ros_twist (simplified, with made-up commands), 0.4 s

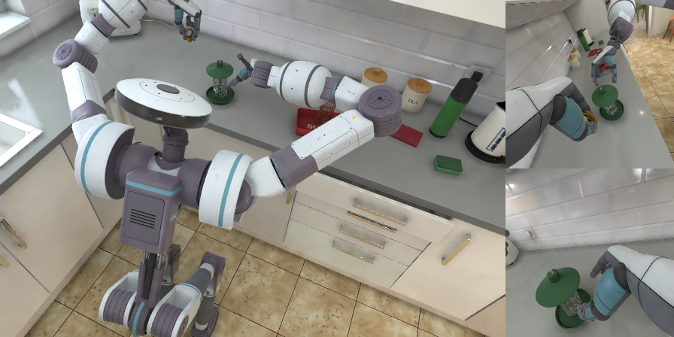R 704 -30 1052, 15 66 -73, 97 -22 0, 45, tips 21 13 153, 21 103 155, 8 54 92. L 756 200 1163, -11 -2 -99, -22 98 0, 2, tips 22 -43 153, 24 -75 155, 9 -56 78. Camera -503 -380 1958, 63 13 -76, 27 -96 6

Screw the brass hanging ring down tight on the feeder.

right_twist: {linear: {x: 0.015, y: 0.065, z: -0.134}, angular: {x: 0.00, y: 0.00, z: 0.00}}
right_gripper: {position: 0.045}
right_thumb: {thumb_x: 0.000, thumb_y: 0.000, thumb_z: 0.000}
right_index: {index_x: 0.000, index_y: 0.000, index_z: 0.000}
right_middle: {middle_x: 0.000, middle_y: 0.000, middle_z: 0.000}
left_twist: {linear: {x: -0.032, y: -0.164, z: -0.008}, angular: {x: -0.01, y: 0.01, z: 0.00}}
left_gripper: {position: 0.000}
left_thumb: {thumb_x: 0.000, thumb_y: 0.000, thumb_z: 0.000}
left_index: {index_x: 0.000, index_y: 0.000, index_z: 0.000}
left_middle: {middle_x: 0.000, middle_y: 0.000, middle_z: 0.000}
